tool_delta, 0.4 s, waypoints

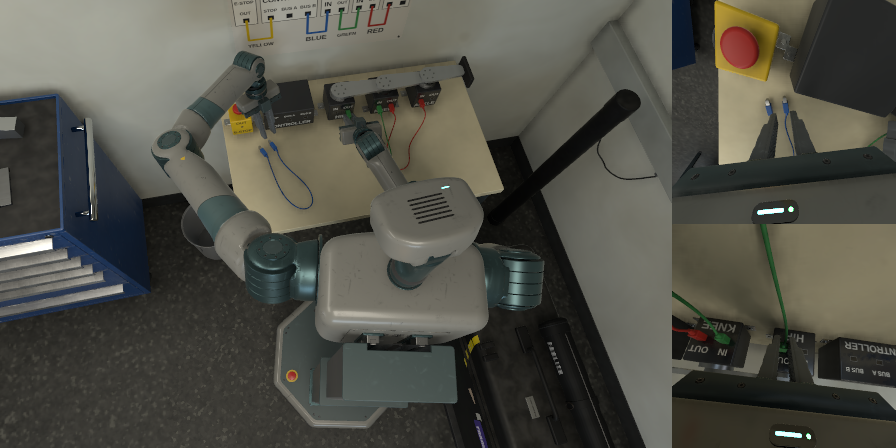R 158 1352 892, -17 61 77, -97 1 -22, 15. L -111 1313 801, 16 97 -20, 78 0 62, 24. Base. Camera 1395, 8 93 35, 100 -8 0

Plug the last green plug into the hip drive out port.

R500500502500500500485 L502501501500500500500 B501500500
